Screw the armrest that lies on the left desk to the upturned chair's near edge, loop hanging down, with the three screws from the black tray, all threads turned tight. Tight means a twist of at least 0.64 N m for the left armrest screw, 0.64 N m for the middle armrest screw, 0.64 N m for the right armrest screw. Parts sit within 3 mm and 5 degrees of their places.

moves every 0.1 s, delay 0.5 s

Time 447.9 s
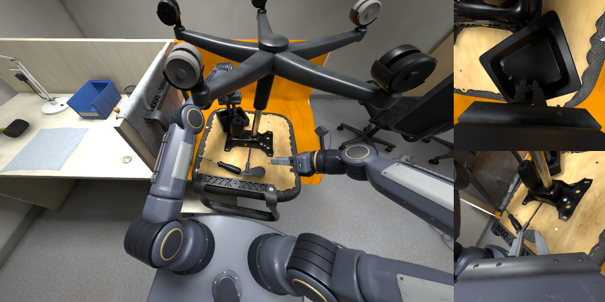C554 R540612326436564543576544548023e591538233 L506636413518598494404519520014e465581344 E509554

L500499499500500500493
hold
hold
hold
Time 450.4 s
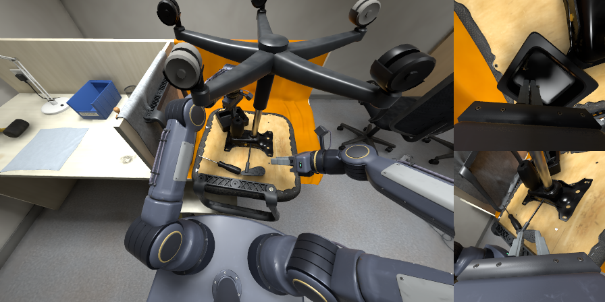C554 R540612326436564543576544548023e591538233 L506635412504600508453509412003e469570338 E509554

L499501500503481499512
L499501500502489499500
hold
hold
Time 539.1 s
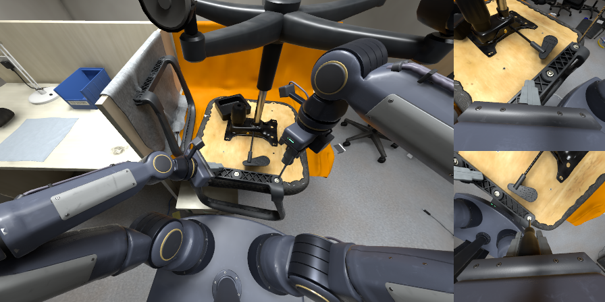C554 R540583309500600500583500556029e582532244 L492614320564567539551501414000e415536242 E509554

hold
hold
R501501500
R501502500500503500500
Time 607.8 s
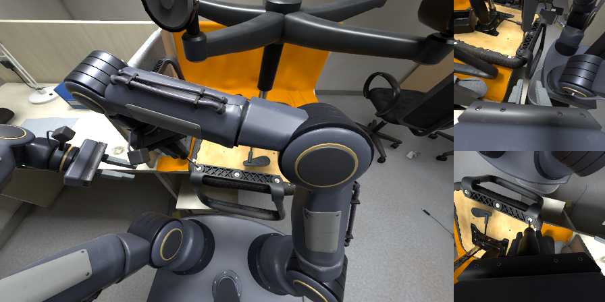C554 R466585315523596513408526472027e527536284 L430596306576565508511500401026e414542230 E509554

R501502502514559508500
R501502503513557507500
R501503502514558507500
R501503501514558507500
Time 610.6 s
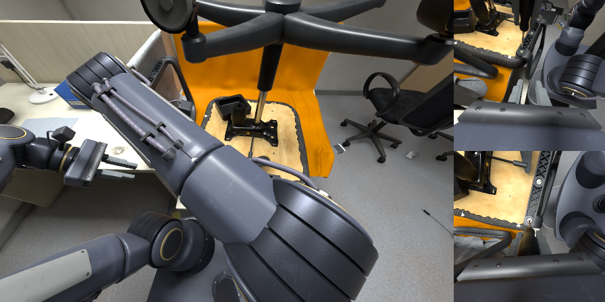C554 R466585316524596513516510402027e511535257 L430596306576565508511500401026e414542230 E509554

R499499499486443493500
R499500499486443493500
R499500499486445493500
R499500499485444492500
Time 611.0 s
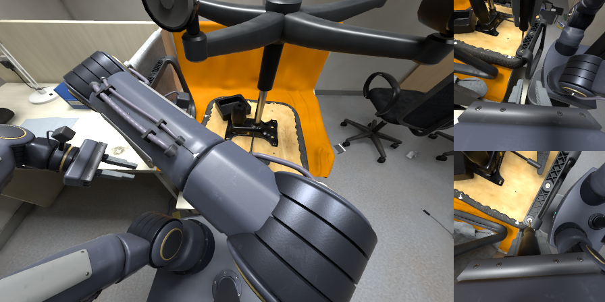C554 R466585316524596514557497418027e513534260 L430596306576565508511500401026e414542230 E509554

R499500499485443492500
R501500497486443493500
R501500497486444493500
R501500497486443492500
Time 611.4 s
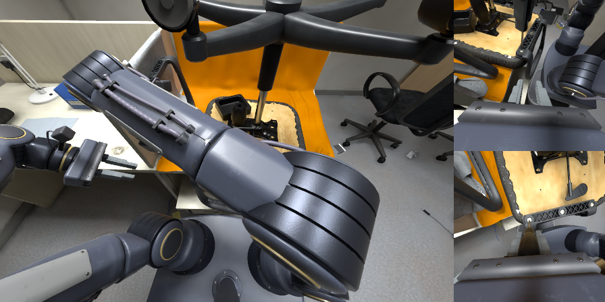C554 R465585316523596515597478491027e517534265 L430596306576565508511500401026e414542230 E509554

R500500498485443491500
R501499498486447492500
R502500498490460494500
R502500498494474496500
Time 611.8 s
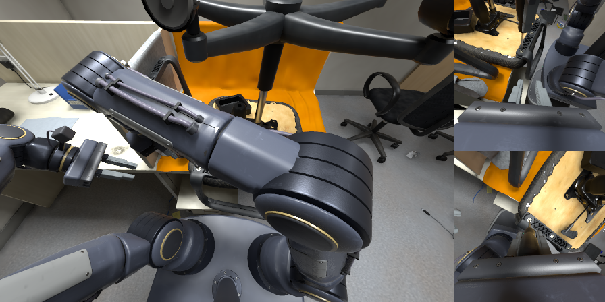C554 R465585316523596515566474571027e520533270 L430596306576565508511500401026e414542230 E509554

R501500499495480496500
R502499499495481497500
R501499499495482497500e500501500
R502499499495479497500
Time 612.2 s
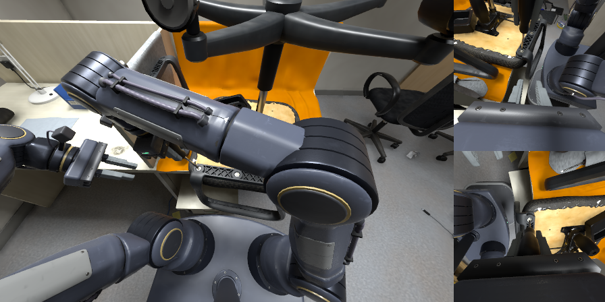C554 R464585315523596514490488599027e523534275 L430596306576565508511500401026e414542230 E509554

R501500499492466494500
R503499499488452493500
R503500499487445492500
R503499499487443492500
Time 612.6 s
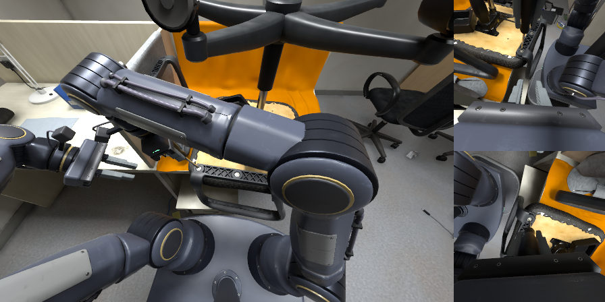C554 R465585315523596514459497591027e523534276 L430596306576565508511500401026e414542230 E509554

R504499499487443492500
R502499501487447492500
R502501501492467495500
R502504501498492499500
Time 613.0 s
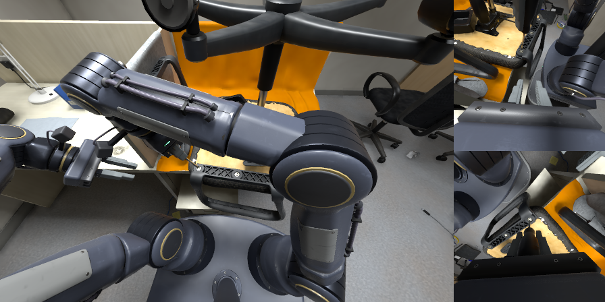C554 R465585315523596513416513553027e525535280 L430596306576565508511500401026e414542230 E509554

R502504500505518503500
R501503500510538505500
R501503500512547506500
R500503501512550506500
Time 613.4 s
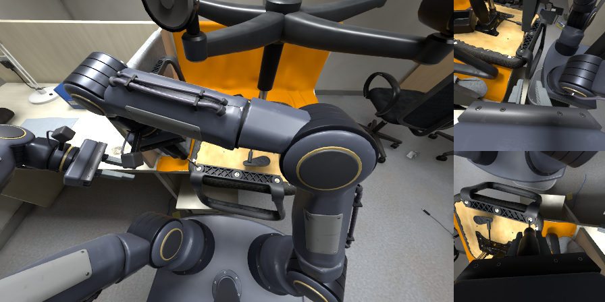C554 R466585315524596513407526475027e527536285 L430596306576565508511500401026e414542230 E509554

R500503501512550506500
R500503500513550506500
R501503501512549506500
R502502501512549507500
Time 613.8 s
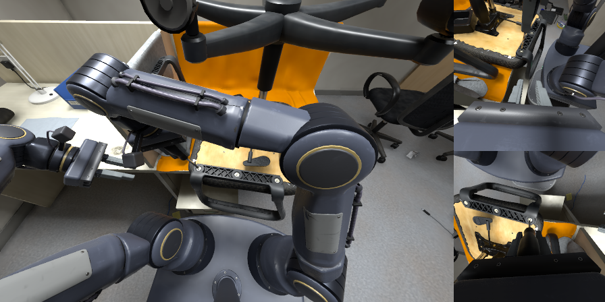C554 R466585315523596513403522508027e526535282 L430596306576565508511500401026e414542230 E509554

R501503501512549506500
R502503501512549506500
R502502502509542505500
R503502501508536505500
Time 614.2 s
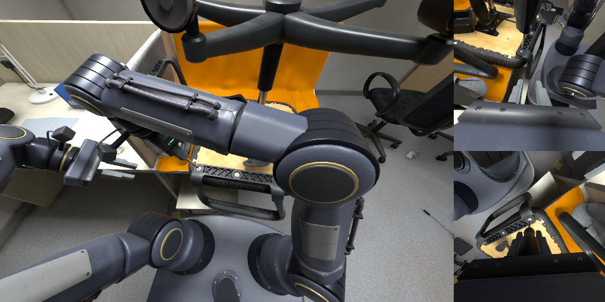C554 R465586315523596514433505574027e524534278 L430596306576565508511500401026e414542230 E509554

R503503500508533504500
R502503501507533503500
R503502501507533504500e492501492
R503502501507533504500
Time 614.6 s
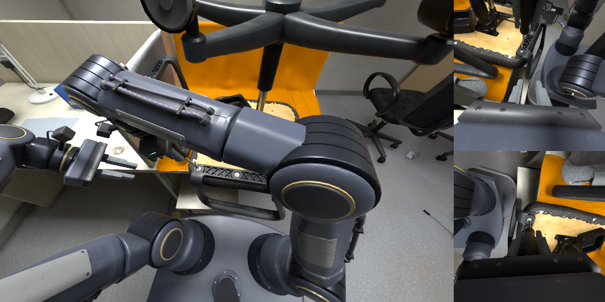C554 R465586315523596514498486599027e522534274 L430596306576565508511500401026e414542230 E509554

R502503500508534504500
R502503500508534504500
R502502501507533504500
R502502501507533504500
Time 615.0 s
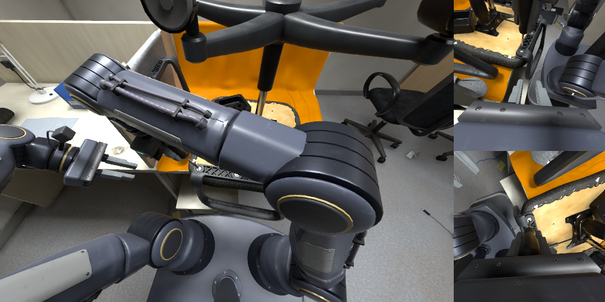C554 R465586316523596514545477586027e520533271 L430596306576565508511500401026e414542230 E509554

R503502500508534505500
R503502499508533505500
R503502500507532505500
R502503500507533504500
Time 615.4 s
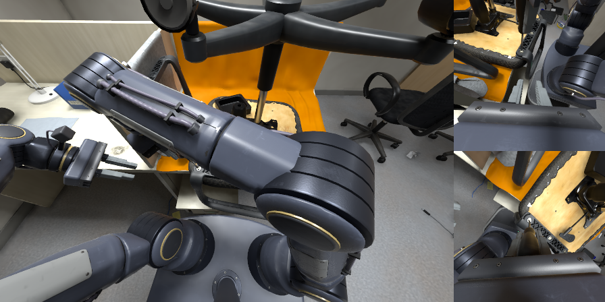C554 R465585316523596514581473552027e518533268 L430595306576565508511500401026e414542230 E509554

R502503499508533504500
R502503499508533504500
R503502500507533505500
R502502500507533505500
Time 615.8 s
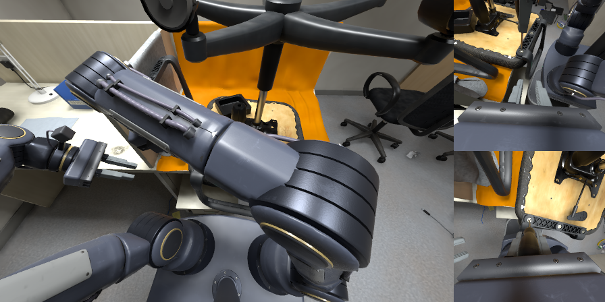C554 R465585317523596514597476505027e517533265 L430595306576565508511500401026e414542230 E509554

R502503499508532505500
R502502499508532505500
R502502499508533505500
R502503499508533505500
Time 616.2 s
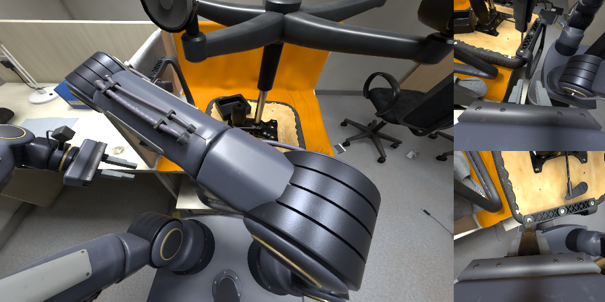C554 R466585317524596514588485456027e515534262 L430595306576565508511500401026e414542230 E509554

R502503500508533505500
R502502499508531505500e492503490
R501502500505519503500
hold
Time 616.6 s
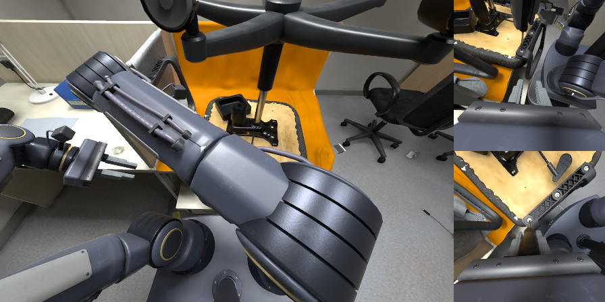C554 R466585316523596514559497419027e513534259 L430595306576565508511500401026e414542230 E509554

hold
hold
R501500500
R500499500500497500500
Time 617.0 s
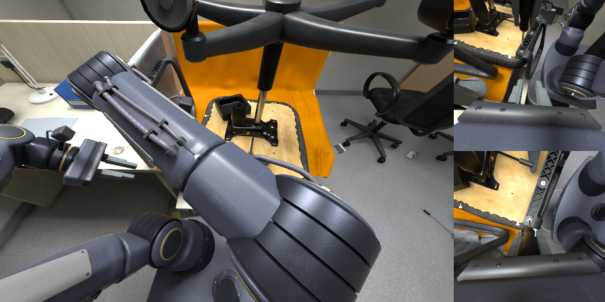C554 R466585316523596514518510402027e511535256 L430595306576565508511500401026e414542230 E509554

R500499500495477497500
R499499501489456494500
R499499502486447493500
R499499501486445493500
R499500499486443493500
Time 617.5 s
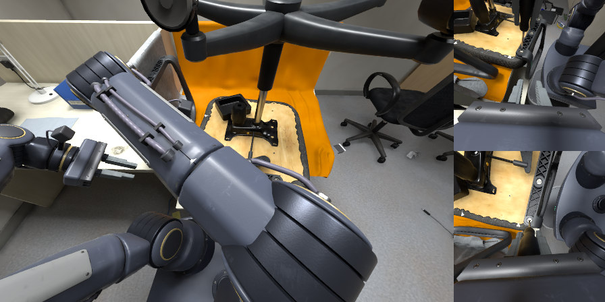C554 R466585316524596514517510402027e511535256 L430595306576565508511500401026e414542230 E509554

R499500499486443493500
R500500499486443493500
R500500499485443493500
R499500498486443492500
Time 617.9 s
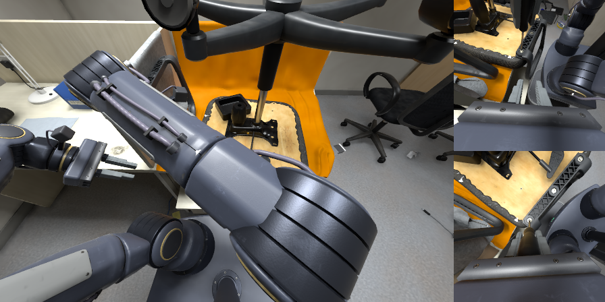C554 R466585317524596514573491432027e514534261 L430595306576565508511500401026e414542230 E509554

R499500498486443492500
R500500497486443492500
R501500497486444492500e504500509
R501499498485443492500
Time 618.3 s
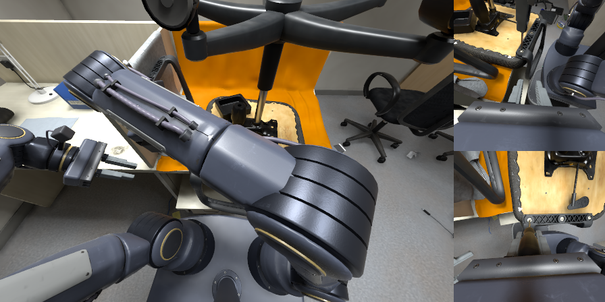C554 R465585316523596514596475512027e518533267 L430595306576565508511500401026e414542230 E509554

R501500498485443491500
R501500498486444491500
R503500497487444492500
R503499498486443492500
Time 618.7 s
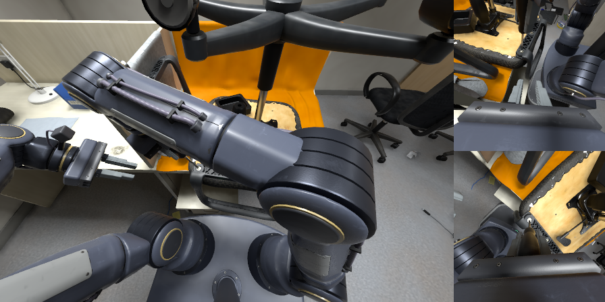C554 R464585316523596514548476584027e521533271 L430595306576565508511500401026e414542230 E509554

R503499499486443492500
R502500499486443491500
R503499499487443492500
R503499500487444492500
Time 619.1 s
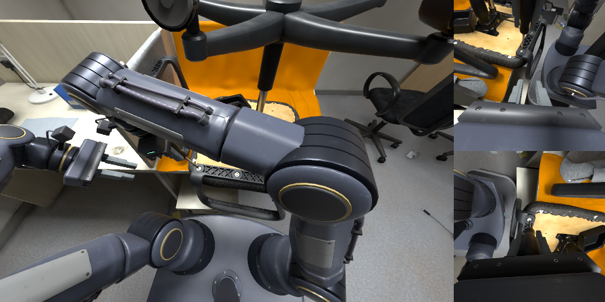C554 R464585315523596514465495594027e523534276 L430595306576565508511500401026e414542230 E509554

R503499500488448493500
R502499501492467495500
hold
hold
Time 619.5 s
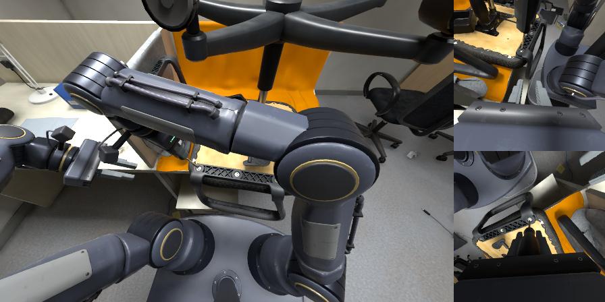C554 R465585315523596513407518532027e526535282 L430595306576565508511500401026e414542230 E509554

R501500499501500500500
hold
hold
R501502500
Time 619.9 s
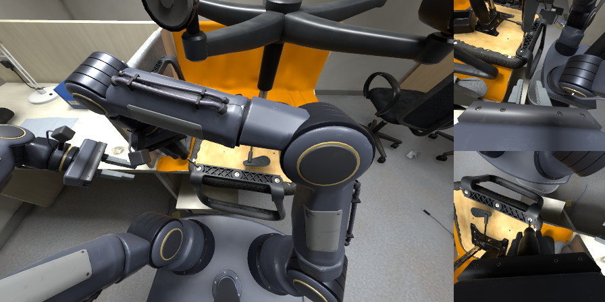C554 R466585315523596513408526471027e527536285 L430595306576565508511500401026e414542230 E509554

R501504500501502500500
R502503500504513502500
R502503500507526504500
R501503501508532504500
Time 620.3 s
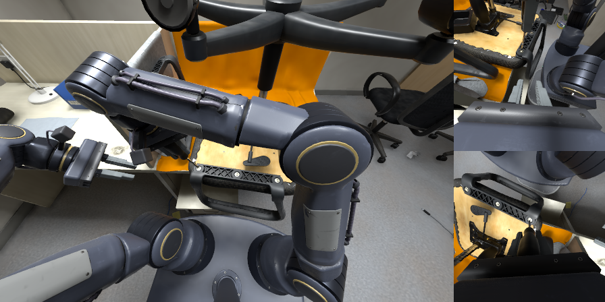C554 R466585315523596513408526471027e527536285 L430595306576565508511500401026e414542230 E509554

R501503501508533504500
R501503501508533504500
R501503501508533504500
R501503502508534504500
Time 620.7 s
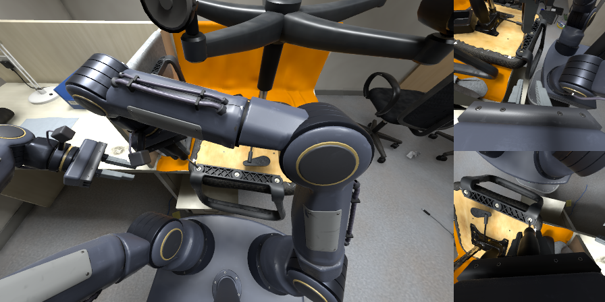C554 R466585315523596514404525485027e527535284 L430596306576565508511500401026e414542230 E509554

R501503501508533504500
R501503501508533504500
R502503501508533504500e496497489
R503502501508534505500
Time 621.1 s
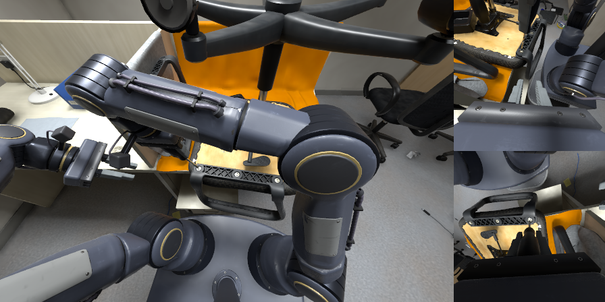C554 R465586315523596513408517535027e526535281 L430596306576565508511500401026e414542230 E509554

R502503502508534504500
R501503501508533503500
R501503501508533503500
R502503501508533504500
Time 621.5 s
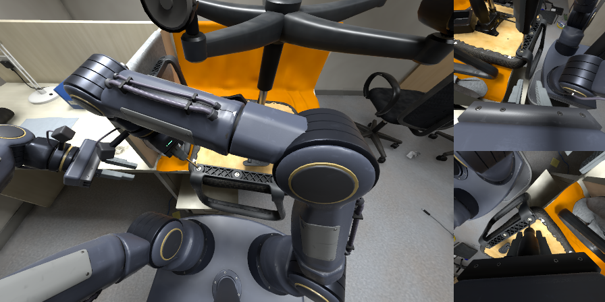C554 R465586315523596513435505576027e524534277 L430595306576565508511500401026e414542230 E509554

R503502501508534505500
R502503501508533504500
R502503500508533504500
R502503500508534504500
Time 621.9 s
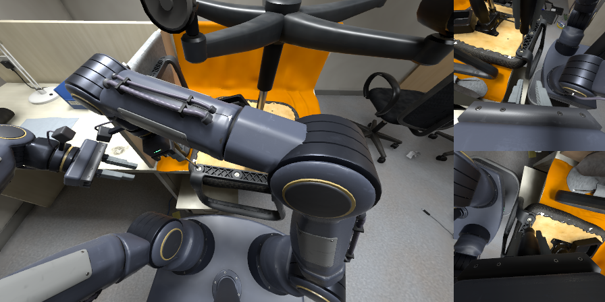C554 R464586315523596514479491597027e522534274 L430596306576565508511500401026e414542230 E509554

R503502501507534505500
R503502501507534505500
R502503501507534504500
R502503501507533504500
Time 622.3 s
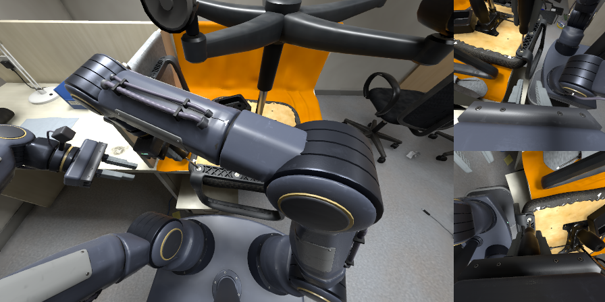C554 R464586316523596514528479594027e521533271 L430596306576565508511500401026e414542230 E509554

R503502501507533505500
R503502500508533505500
R502503500508533504500
R502503500508534504500
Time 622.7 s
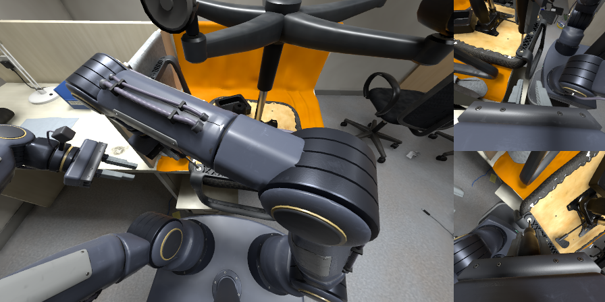C554 R465586316523596514571474565027e519533269 L430596306576565508511500401026e414542230 E509554

R503502501507534505500
R503502501507533505500
R503503499508532505500
R503502499508533505500
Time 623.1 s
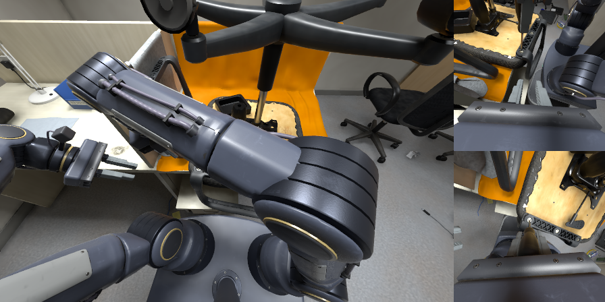C554 R465586316523596514594474521027e517533266 L430596306576565508511500401026e414542230 E509554

R502503499508533505500
R501503501507533504500e491504491
R502503499508534505500
R502502500508534505500
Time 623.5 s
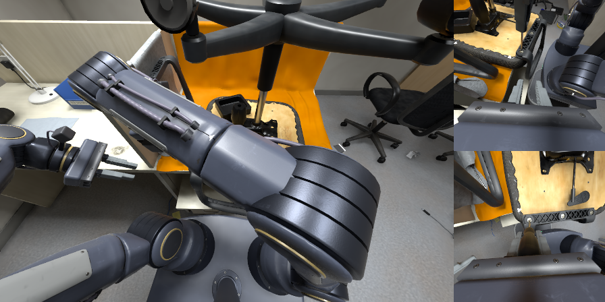C554 R466585317523596514594482470027e516533263 L430596306576565508511500401026e414542230 E509554

R502502500508533505500
R502503500508533505500
R502503499508531505500
R501502500505520503500
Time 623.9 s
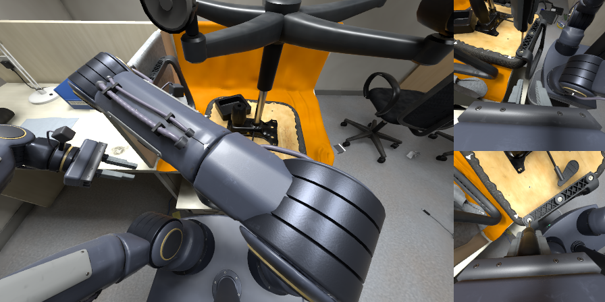C554 R466585317524596513569493428027e513534259 L430596306576565508511500401026e414542230 E509554

R501502501
hold
hold
R501500500
